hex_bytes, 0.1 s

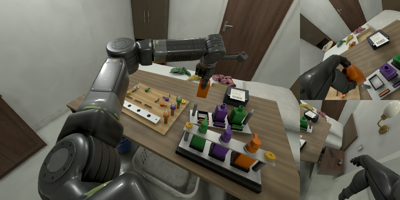R 483 206 -149, 0 100 0, 81 0 59, 96, tips 15 -12 123, 21 106 124, 4 106 125, -13 107 122, -28 104 102. L 259 330 535, 0 100 0, -34 0 -94, 42, tips 15 -20 124, 23 -77 125, 6 -77 125, -10 -42 56, -22 -42 51. Base. Head 54 37. Camera 1397, -2 62 78, 100 3 0

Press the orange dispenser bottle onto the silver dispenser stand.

7F78018038008008000008008008008008008008008008008008008008008008008768418FE8017FC7A6B7A800800800800800800800800800800800800800800800800800800800800
